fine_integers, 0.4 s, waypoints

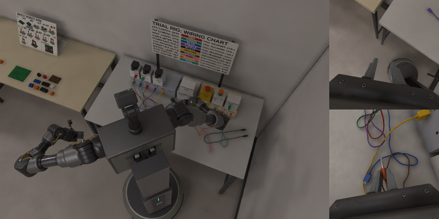R 366 -346 65, 37 34 -87, 68 -74 0, 14. L 392 342 209, 34 -16 -93, -42 -91 0, 36. Base. Camera -497 72 1874, 44 -18 -88, -40 -92 -1
36619,-34586,6529,-26735,-10393,-7122,1391,39172,34169,20872,29338,-6510,5687,3576,0,0,0

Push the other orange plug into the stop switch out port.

34158,-39322,12089,-29062,-5174,-7732,0,39158,34163,20879,29338,-6510,5687,3576,23,0,-2
